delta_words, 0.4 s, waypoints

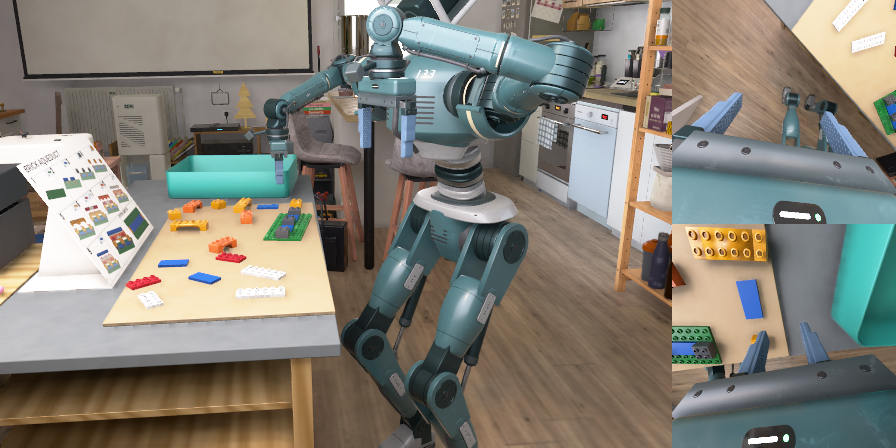R -180 401 1828, -1 100 0, -15 0 99, 44. L 86 185 1103, -1 100 0, -55 -1 83, 110. Base. Camera 487, 0 29 96, 100 2 0

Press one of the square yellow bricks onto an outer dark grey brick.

R right 0 L right 0 tipaway 0 B491485509
